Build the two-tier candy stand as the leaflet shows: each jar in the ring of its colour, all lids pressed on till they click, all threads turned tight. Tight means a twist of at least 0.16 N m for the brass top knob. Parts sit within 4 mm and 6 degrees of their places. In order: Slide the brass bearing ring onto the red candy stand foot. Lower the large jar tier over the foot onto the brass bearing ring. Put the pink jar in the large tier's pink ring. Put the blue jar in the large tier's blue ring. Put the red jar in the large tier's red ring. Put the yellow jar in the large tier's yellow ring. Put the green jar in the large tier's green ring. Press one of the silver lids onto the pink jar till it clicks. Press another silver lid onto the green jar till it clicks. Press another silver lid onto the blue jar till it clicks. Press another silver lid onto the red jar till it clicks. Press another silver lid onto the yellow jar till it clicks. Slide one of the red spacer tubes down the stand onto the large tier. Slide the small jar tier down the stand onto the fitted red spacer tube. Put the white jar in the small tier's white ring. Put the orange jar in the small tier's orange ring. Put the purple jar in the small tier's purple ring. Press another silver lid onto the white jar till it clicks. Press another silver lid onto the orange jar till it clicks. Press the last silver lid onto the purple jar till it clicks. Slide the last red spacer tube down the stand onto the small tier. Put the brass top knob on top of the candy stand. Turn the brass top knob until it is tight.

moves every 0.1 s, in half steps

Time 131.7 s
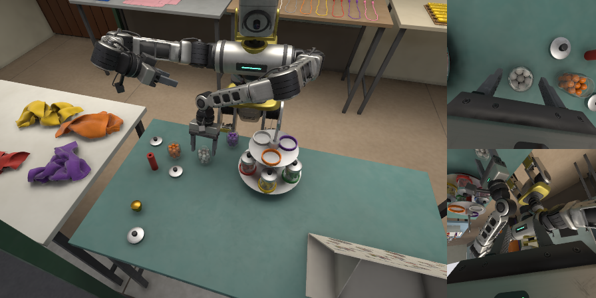C550 R458619426562564545441500581046e407609466 L479697410490594468405500530076e546614407

L500528500e501532491
L500512500
hold
hold
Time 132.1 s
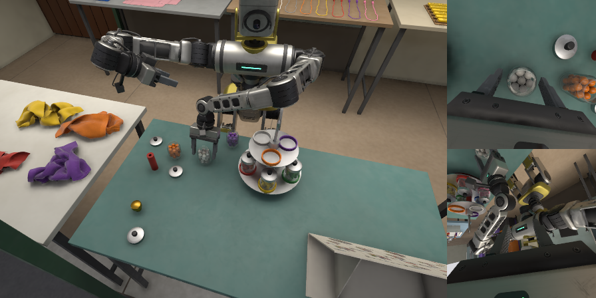C550 R458619426562564545441500581046e407609466 L479700410490594467405500530076e545618406

L500500500500500500475
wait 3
L500500500500500500494
hold
hold
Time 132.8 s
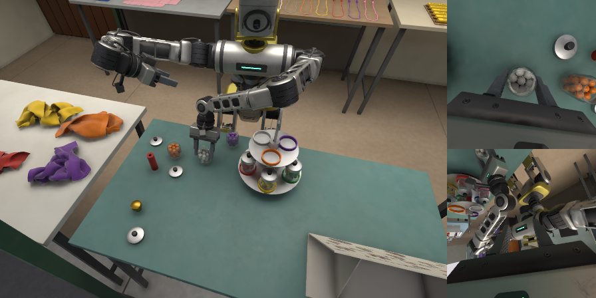C550 R458619426562564545441500581046e407609466 L479700410490594467405500530055e545618406

R497516501497498505530 L502484501500498500500
R494538498491496511500 L507464500500496500500
R490564496487494517500 L521438497500492500500
R487586491482494524500 L538420493500488500500
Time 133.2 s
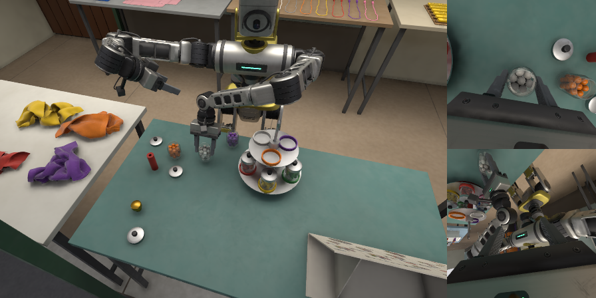C550 R457627425556571543439500579076e406611467 L481693410491594467404500527055e548613405

R485598490478492527500 L549410493500486500500
R482602491476490527500e491516518 L554408494500484500500
R482602491476490527500 L556410493500484500500
R482600491476492527500 L559410493500484500500
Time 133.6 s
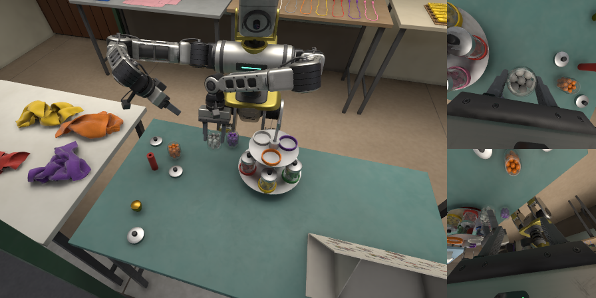C550 R453649423537587533434500575076e404615470 L492674409494594466401499516055e560602404

R483600489476492527500 L563414490501484498500
R483600489474492526500 L567418491501484498500
R483600489474492526500 L576426489500484500500
R483596489474492526500e494518513 L585436490498484499500
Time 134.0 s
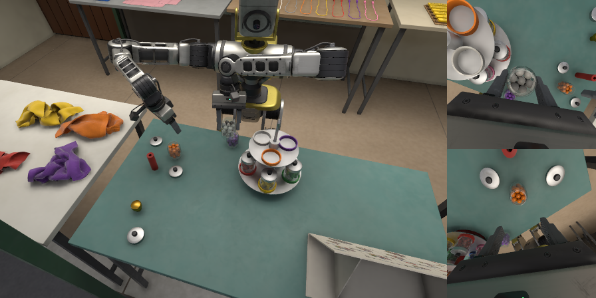C550 R450671421517597517429500571076e402621473 L506656407498594466400499504055e576593404

R486588489475492524500e496512510 L595456489499484497500
R488574490478492519500 L598476487501484498500e595490511
R490554494484494514500 L594492486500484500500e591498510
R495536497489498510500 L582502490500486500500e577506509
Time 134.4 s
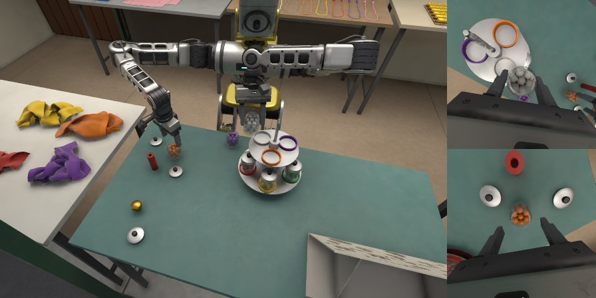C550 R447687419502600503425500566076e402623474 L527650404502594466400499493055e595591407

R497518498 L556512493501490498500e553510506
R498504499497500501500 L534514495
L513508499500498500500
hold
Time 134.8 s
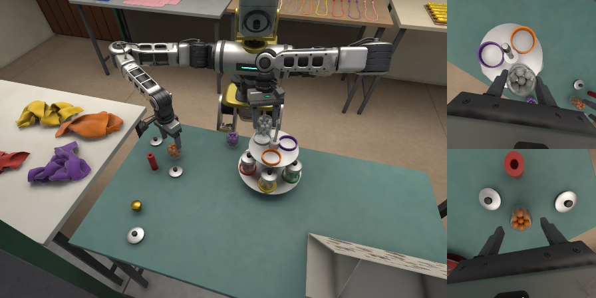C550 R447689419500600500425500566076e402624474 L535652403504594466401500488055e603593407

R500500500 L500500500
hold
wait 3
R500514500 L500508500
R502532501502500501500 L500518500
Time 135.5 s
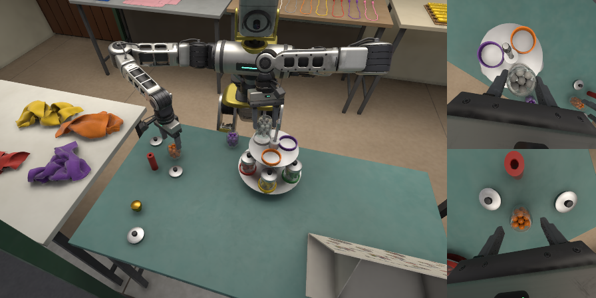C550 R447690419500600500425500566076e402624474 L535653403504594466401500488055e603593407

R502546501 L498522499
R501550498 L498522499
R500540500 L500520500
R502526501 L500516500
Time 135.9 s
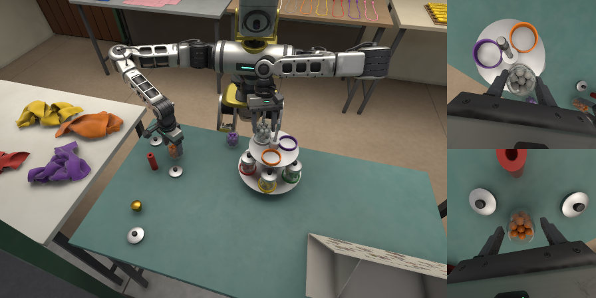C550 R447700419500600501425499566076e402626472 L535658403504594466401500488055e603595406

R502512501 L500508500
R500504500
L499500502
R500500500500500500475
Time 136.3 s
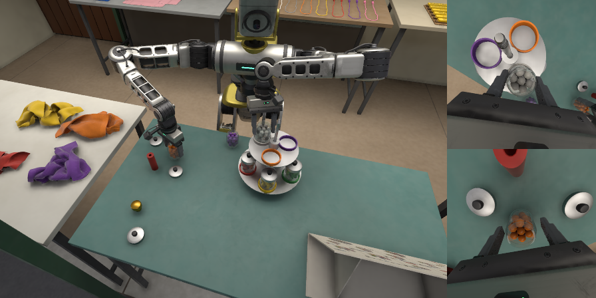C550 R447701419500600501425499566076e402626471 L535659403504594466401500488055e602595405

L500500500
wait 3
R500500500500500500494
hold
hold
L500500500500500500513
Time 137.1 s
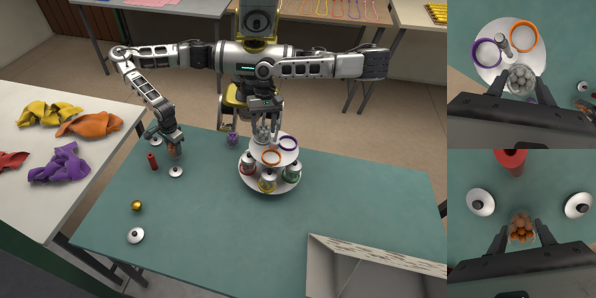C550 R447701419500600501425499566055e402626471 L535659403504594466401500488055e602595405

hold
hold
hold
R501490498 L501492503
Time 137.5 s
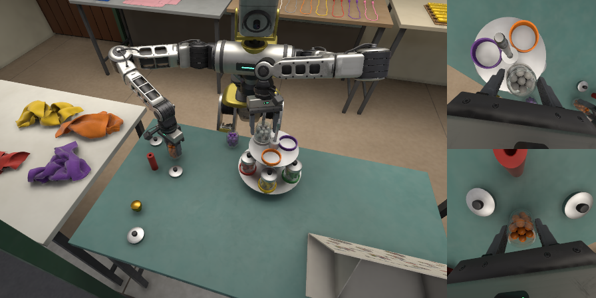C550 R447701419500600501425499566055e402626471 L535659403504594466401500488068e602595405

R504474498 L498478506
R520454491 L499456513
R543436485 L497436519
R560426477 L509426523e511464528
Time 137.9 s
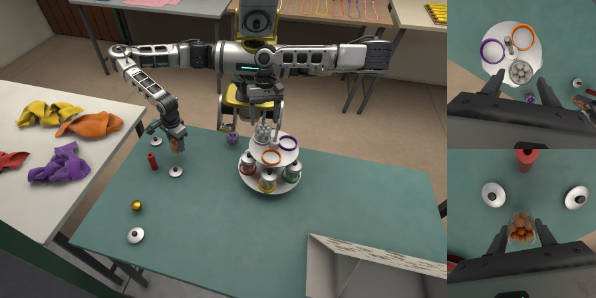C550 R453691416500600501425499566055e403624468 L535648406504594466401500488068e603592408

R569424473 L531428527e531470534
R573426471 L552434531e550482537
R576428470 L567440533e565492539
R576428470 L576444534e572498543
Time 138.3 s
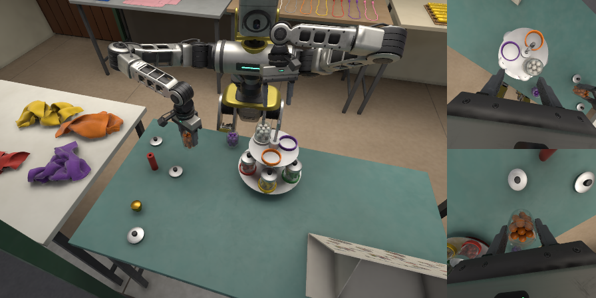C550 R469675410499600501425499566055e410614454 L546634412503594466401499488068e613587415

R578430471 L580446534e573506546
R579434469 L577450532e568512546
R581438469 L567456529e555514540
R585444467 L553468522e540512530
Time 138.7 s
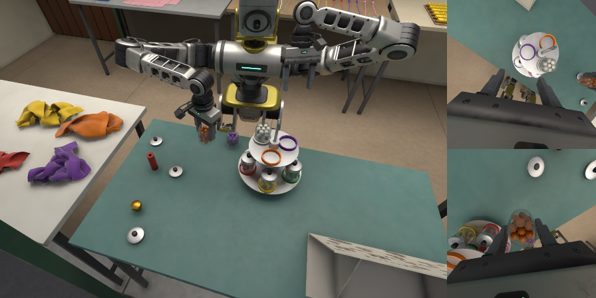C550 R486661403499600501425499566055e423604441 L562624419503594466401499488068e628589425

R588450466 L536478514e525508521
R592458464 L521488508
R595468463 L508494503
R597478462e593482457
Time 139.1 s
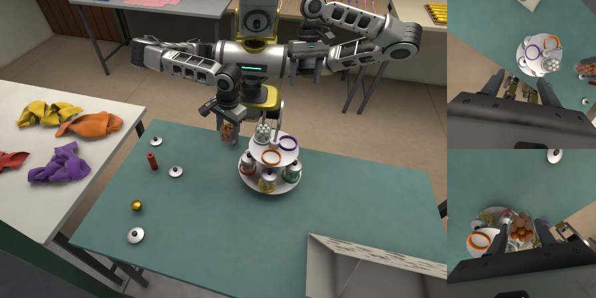C550 R506653395499600501425499566055e440599430 L566621420504594466401500488068e632591428

R598486461
R600492462
R600500462
R595504463
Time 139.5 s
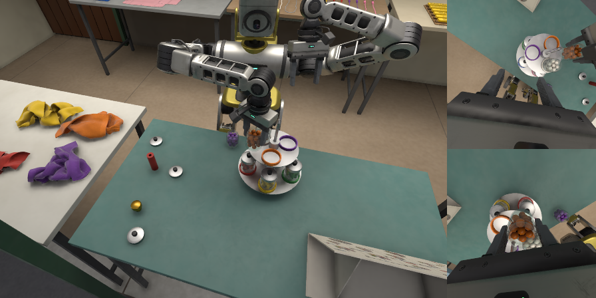C550 R528651387499600501425499566055e462598422 L566622420504594466401500488068e632591428

R584506465
R565508473
R542510482
R521510490
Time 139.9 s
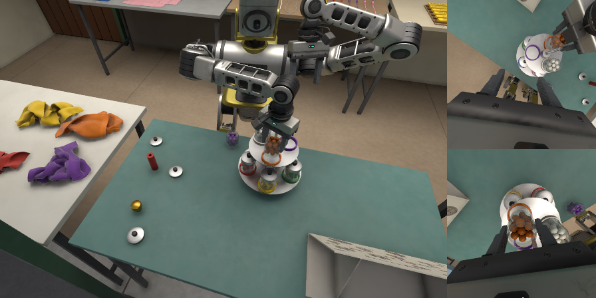C550 R540653382499600501425499566055e478601419 L566622420504594466401500488068e632591428

hold
hold
hold
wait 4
R498508499498500499500
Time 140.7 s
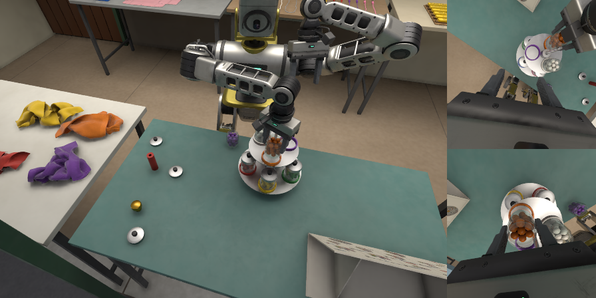C550 R541654382500600501425499566055e479602419 L566622420504594466401500488068e632591428

R498518499
R498524499
R498522499
R500520500
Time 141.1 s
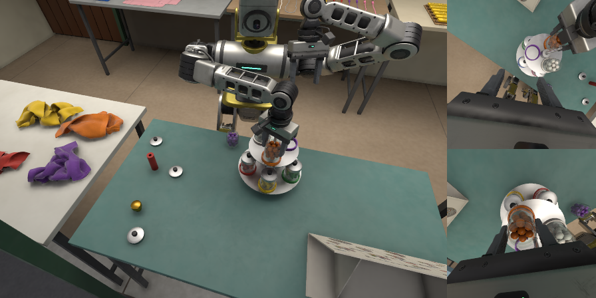C550 R540658381500600500425500566055e478604418 L566622420504594466401500488068e632591428

R500516500
R499508502
hold
hold
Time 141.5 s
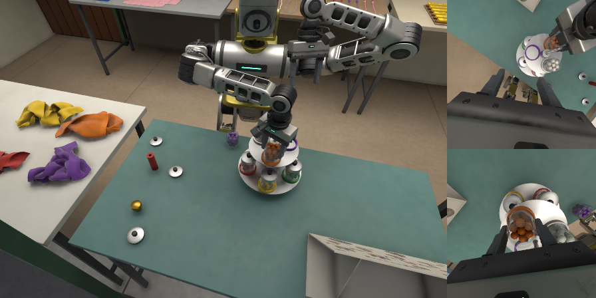C550 R540660382500600500425500566055e478605418 L566622420504594466401500488068e632591428

hold
R500502500500500500513
hold
hold
hold
